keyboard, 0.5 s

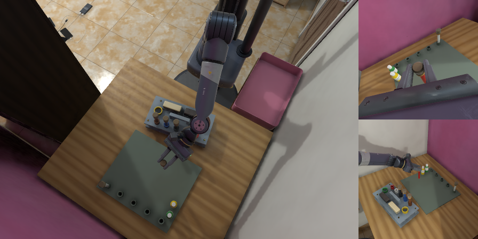R -55 913 147, -64 50 -58, -67 0 74, 26. Base. Camera 1116, 1 94 34, 100 -1 0

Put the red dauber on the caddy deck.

> d82 r15 w87 x6
